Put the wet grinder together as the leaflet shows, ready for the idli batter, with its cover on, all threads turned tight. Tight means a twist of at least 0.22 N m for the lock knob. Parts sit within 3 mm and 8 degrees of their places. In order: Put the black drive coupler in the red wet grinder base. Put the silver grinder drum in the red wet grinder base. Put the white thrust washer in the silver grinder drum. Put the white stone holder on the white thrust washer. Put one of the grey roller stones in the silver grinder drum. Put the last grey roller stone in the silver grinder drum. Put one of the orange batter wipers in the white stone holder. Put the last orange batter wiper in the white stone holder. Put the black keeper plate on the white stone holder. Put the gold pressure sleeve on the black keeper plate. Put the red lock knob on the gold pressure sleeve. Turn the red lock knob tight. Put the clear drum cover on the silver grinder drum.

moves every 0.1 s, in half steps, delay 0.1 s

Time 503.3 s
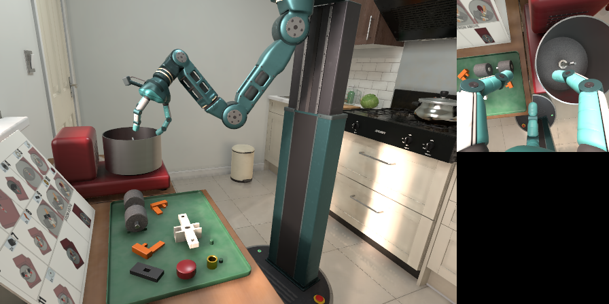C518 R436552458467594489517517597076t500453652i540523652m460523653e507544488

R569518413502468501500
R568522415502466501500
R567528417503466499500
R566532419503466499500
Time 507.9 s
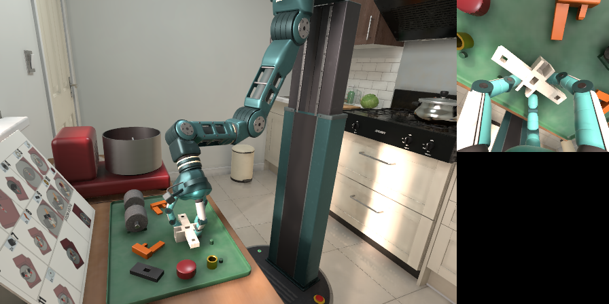C518 R479603404500600500447500585045t500467652i531518653m480511653e518544464

Rm505497500
Rm505497500
Rm505497499
Rm506497499
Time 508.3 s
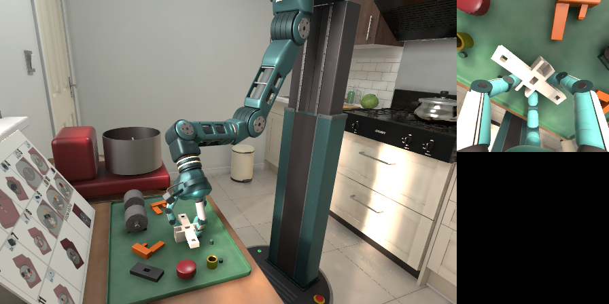C518 R479603404500600500447500585041t500466652i531518653m485508653e518544464

Rt500502499i497498499m503498498
Rt500507498i490495497m509495495
Rt500513496i485491494m514492491
Rt500514496i485491494m515492491
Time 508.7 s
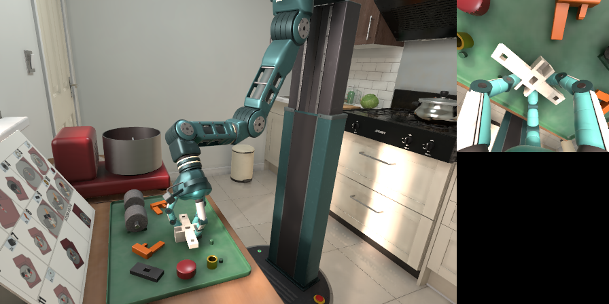C518 R479603404500600500447500585035t500467652i528516652m490506651e518544464

R500496500t500515495i487492495
R500484500i488493496m511493494
R500470500m510493494
R500462500i489492496m510493494
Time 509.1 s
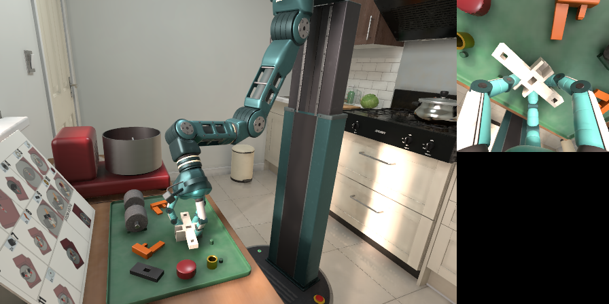C518 R479600404500600500447500585032t500467652i526515651m491505651e518544464

R500462500i489492496m510493494
R500468500i489492496m510493494
R500476500i489492496m510492494
R500488500i489491496m509492494
